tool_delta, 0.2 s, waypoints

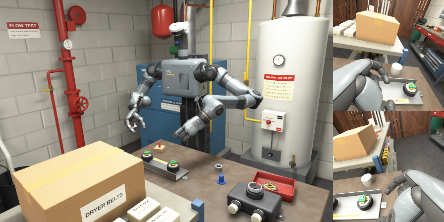R -175 458 1210, 53 67 -52, -79 16 -60, 31, tips 16 13 124, 26 79 125, 6 43 74, -13 40 66. L 34 441 1066, -62 67 41, 49 -9 87, 20, tips 17 -21 108, 26 -71 109, 6 -44 75, -13 -40 66. Camera 1443, -1 28 96, 100 5 0

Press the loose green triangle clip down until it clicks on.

R490495486498500503501t500500500i500500500m500500499r500500500 L500500499499500500501t500500500i500500500m500500500r500500500
